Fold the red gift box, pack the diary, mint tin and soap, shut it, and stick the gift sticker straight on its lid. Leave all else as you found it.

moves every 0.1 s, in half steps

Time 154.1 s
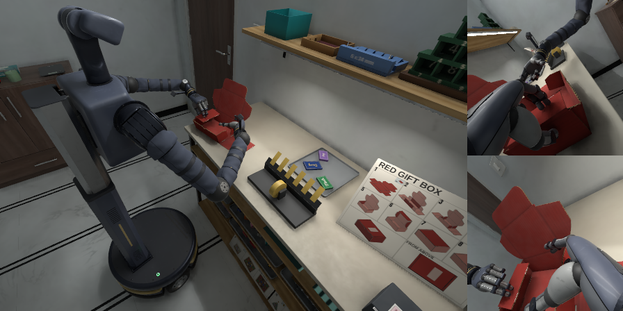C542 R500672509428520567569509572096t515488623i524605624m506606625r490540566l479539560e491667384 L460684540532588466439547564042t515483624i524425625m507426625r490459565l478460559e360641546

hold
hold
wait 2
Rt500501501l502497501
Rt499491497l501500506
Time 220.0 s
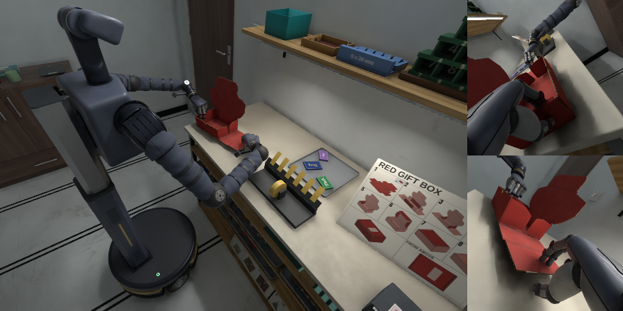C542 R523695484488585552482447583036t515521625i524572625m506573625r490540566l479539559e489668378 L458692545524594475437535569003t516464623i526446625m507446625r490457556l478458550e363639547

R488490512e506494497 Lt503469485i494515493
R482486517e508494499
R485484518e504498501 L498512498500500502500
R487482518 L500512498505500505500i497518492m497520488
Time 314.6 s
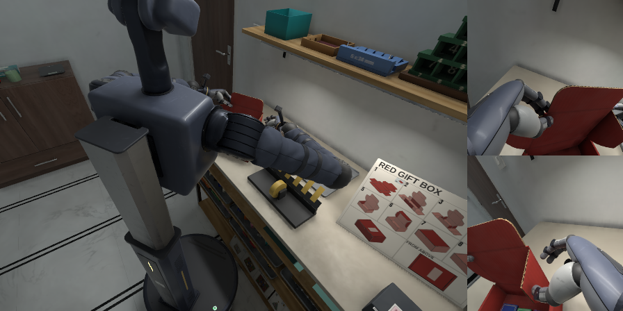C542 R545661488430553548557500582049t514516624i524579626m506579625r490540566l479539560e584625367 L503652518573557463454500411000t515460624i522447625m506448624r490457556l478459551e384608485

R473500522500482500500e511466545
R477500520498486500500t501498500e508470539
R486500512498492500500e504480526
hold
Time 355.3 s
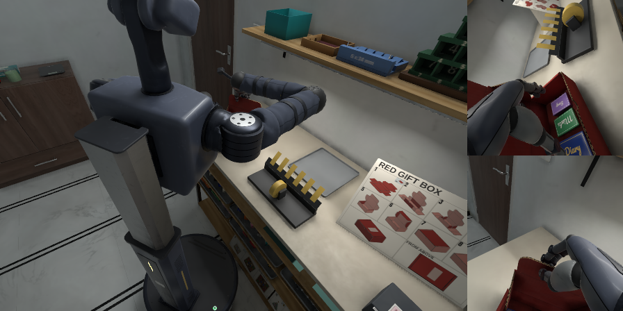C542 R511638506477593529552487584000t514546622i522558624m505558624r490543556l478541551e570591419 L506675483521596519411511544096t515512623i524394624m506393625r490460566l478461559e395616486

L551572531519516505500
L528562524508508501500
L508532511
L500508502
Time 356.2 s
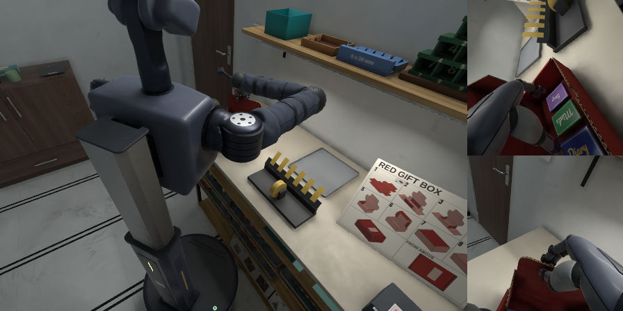C542 R511638506477593529552487584000t514546622i522558624m505558624r490543556l478541551e570591419 L511686487521595523413507549096t515512623i524394624m506393625r490460566l478461559e405621485

hold
hold
L500500500e501492504
hold
Rt503525486
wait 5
L500500500
L500502500
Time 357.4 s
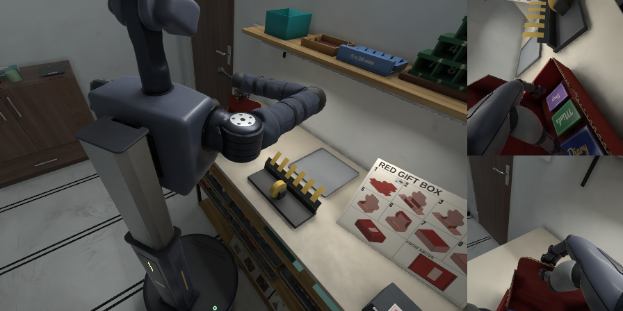C542 R511638506477593529552487584000t514546622i522558624m505558624r490543556l478541551e570591419 L511685487521595523413507549096t515512623i524394624m506393625r490460566l478461559e405620485

L500520500
L500538500
L500542500
L502536500
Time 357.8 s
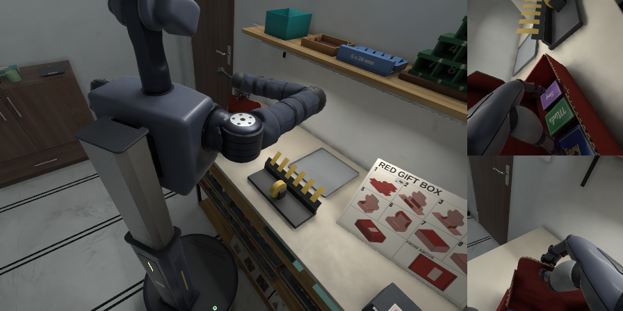C542 R511638506477593529552487584000t514546622i522558624m505558624r490543556l478541551e570591419 L511692487521595523413507549096t515512623i524394624m506393625r490460566l478461559e406623484

L502526500
L500520500
L500512502500500502500
hold
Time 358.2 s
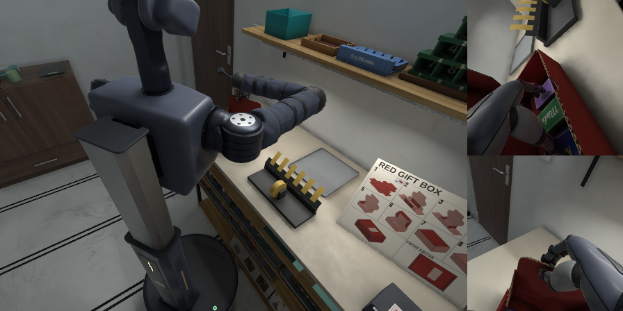C542 R511638506477593529552487584000t514546622i522558624m505558624r490543556l478541551e570591419 L511696487520595523413507549096t515512623i524394624m506393625r490460566l478461559e407625483

L500502500
Li500501500
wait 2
Li500501501
Lt500491501i500511502m500509500
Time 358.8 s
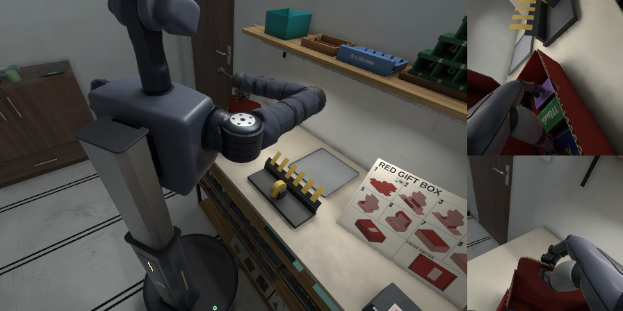C542 R511638506477593529552487584000t514546622i522558624m505558624r490543556l478541551e570591419 L511696487520595523413506549096t515512623i524394624m506393625r490460566l478461559e408625483

L502500500t500492502i500510502m500512500
Lm500511500
L502502500t500497501i500507500m500505500
hold
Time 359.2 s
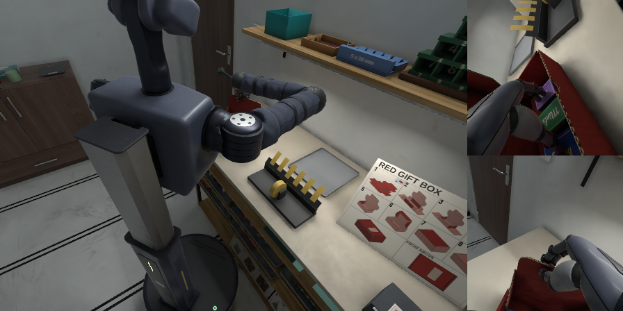C542 R511638506477593529552487584000t514546622i522558624m505558624r490543556l478541551e570591419 L512695487520595523413507549087t515505624i523400625m506405625r490460566l478461559e408625483

L502504500t501501500i501503501
Rt502525487 Lt501492501i500505501m500505500r500500499
Lt501478502i500512501m500511499r500500497l501500498
Lt502465500i500518501m500517498
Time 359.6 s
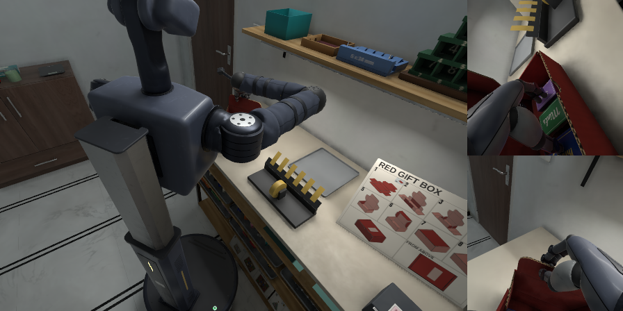C542 R510638506477593529552487584000t514546622i522558624m505558624r490543556l478541551e570591419 L512695486520595523413507549076t514500625i523406626m506411625r490460565l478461559e408625483

Lt503465498i500519500m500514498r500500497l501499497
Lt502513498i501494500m500489501r500500502l500500502
L496504503i502490499r500500502l500500502
L492496501500500500500t499526499i502487499l500501503
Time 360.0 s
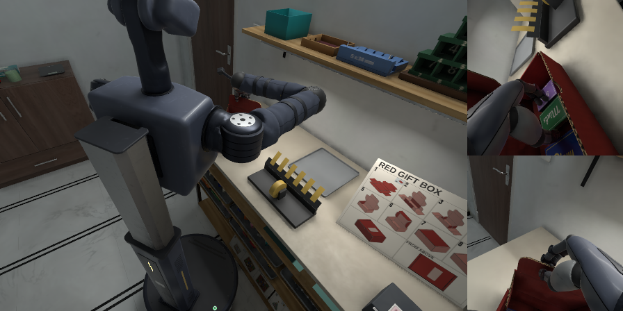C542 R510638506477593529552487584000t514546622i522558624m505558624r490543556l478541551e570591419 L512695486521595523413507549066t516491626i523410626m506410625r490460565l479460559e407625483

L494488499i502491499r500500501
L494482499i500499500r500500501
L496486499i499503500
Lt500499500
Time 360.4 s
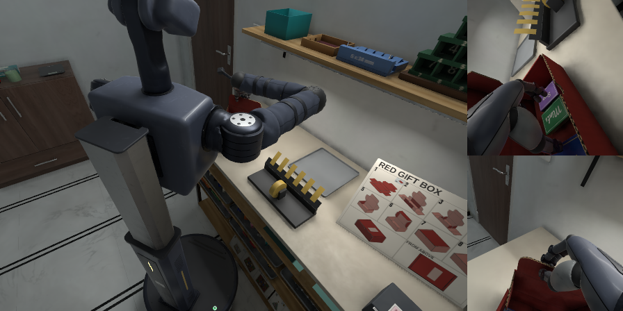C542 R511638506477593529552487584000t514546622i522558624m505558624r490543556l478541551e570591419 L510692486521595523413507549081t515501624i524404625m506406625r490460566l479461560e405624484

Lt500499500
hold
L500500500
Lt498512498i497496500m498486499
Lt497518496i499485496m498485498
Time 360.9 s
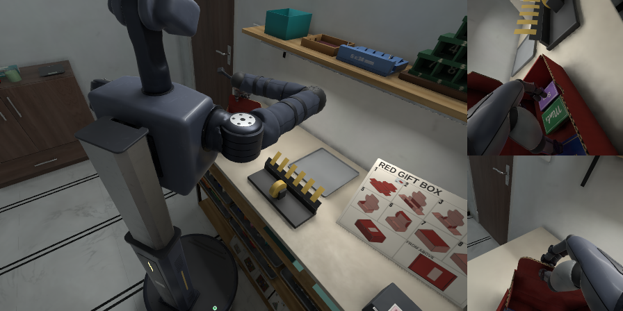C542 R511638506477593529552487584000t514546622i522558624m505558624r490543556l478541551e570591419 L510692486521595523413507549090t514506624i522403625m505398625r490460566l479461560e405624484

Lt497519495i501485496m499484498
Lt498517493i502485495m500485496
Lt499514493i502486494m500485495
Lt499509495i501486493m500487495
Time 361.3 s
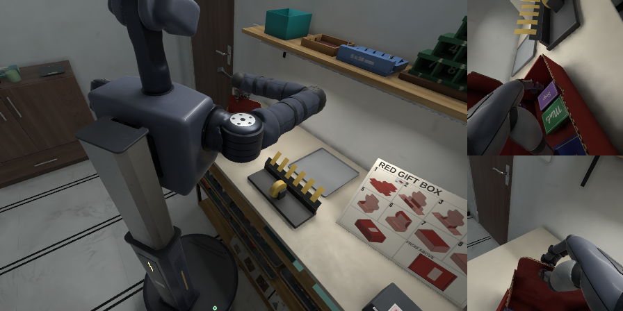C542 R511638506477593529552487584000t514546622i522558624m505558624r490543556l478541551e570591419 L510692486521595523413507549096t511528616i524383618m505379620r490460566l479461560e405624484

Li501487492m500491497
Li501488492m500494499
Li501489492m500495499
Li501490491m500495499
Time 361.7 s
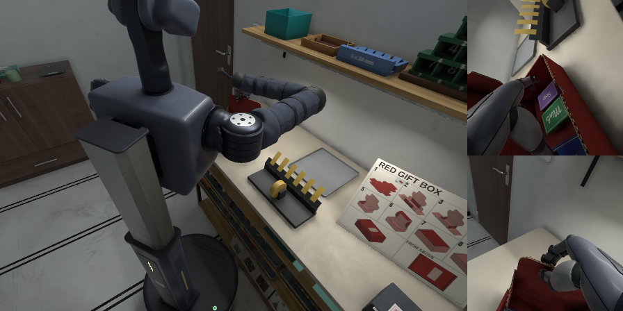C542 R511638506477593529552487584000t514546622i522558624m505558624r490543556l478541551e570591419 L510692486521595523413507549096t511528615i525367608m504370618r490460566l479461560e405624484

Li501492492m500495498
Lm500495498
Lm500495498
L502502500503500504500
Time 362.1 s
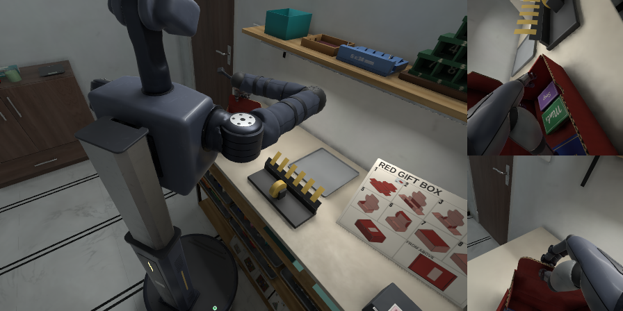C542 R511638506477593529552487584000t514546622i522558624m505558624r490543556l478541551e570591419 L510692486521595523413507549096t511528615i526361602m504364616r490460566l479461560e405624484

L502506498506500511500
L503506495509500517500
L503506495511500519500
L504506497510500515500
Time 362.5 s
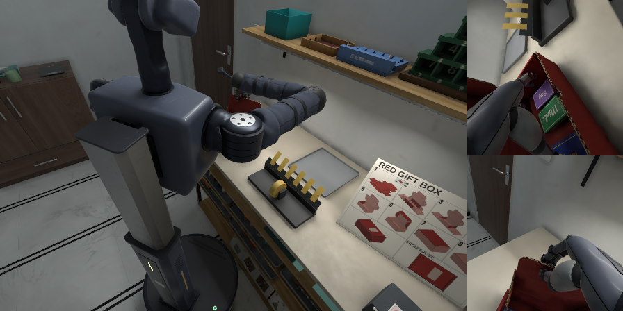C542 R511638506477593529552487584000t514546622i522558624m505558624r490543556l478541551e570591419 L510693486510595530413494549096t511528615i526361602m504362615r490460566l479461560e410622484

hold
Li500501502
Li499502503
Li499501502
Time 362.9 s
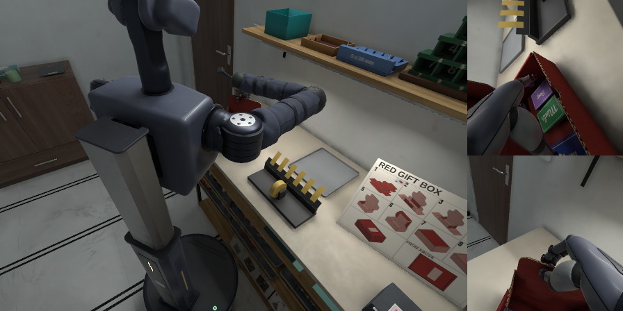C542 R511638506477593529552487584000t514546622i522558624m505558624r490543556l478541551e570591419 L510694485508595531413492549096t511528615i526362604m504362615r490460566l479461560e411622485

L500504500i500500499
L500514500i501497497
L502518500i501495495
L502518500
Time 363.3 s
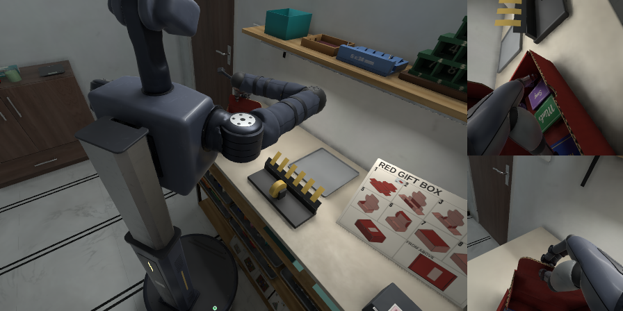C542 R511638506477593529552487584000t514546622i522558624m505558624r490543556l478541551e570591419 L510696486508595531413492549096t511528615i526361602m504362615r490460566l479461560e412623484

L498512500i500496495
L494508503i501496495
L489504506i501496495e494492503
L487502508500500502500
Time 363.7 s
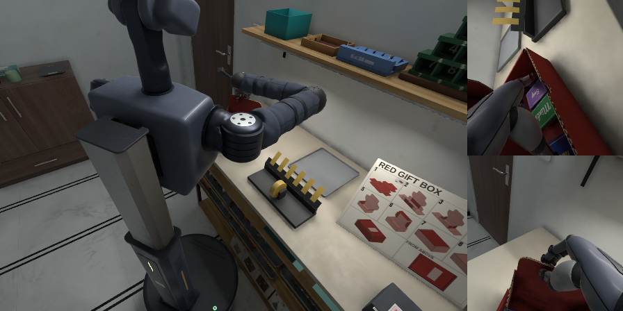C542 R511638506477593529552487584000t514546622i522558624m505558624r490543556l478541551e570591419 L509697486508595531413492549096t511529615i526359600m504361614r490460566l479461560e411623484

L489494508i500497497m500502501
L494486503i500499499m500503502
L500484502i500501500m500503502
Li500502502m500500501
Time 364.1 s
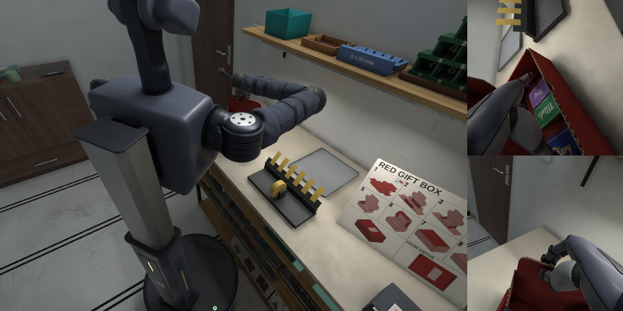C542 R511638506477593529552487584000t514546622i522558624m505558624r490543556l478541551e570591419 L508695487508595531413491549096t511529615i526359599m504364616r490460566l479461560e410621485

L500498500i500503503m500499499
hold
Lm500499499
L502490500500486500500t504479509i498533522m502536510
L508474501502462500500i498539524
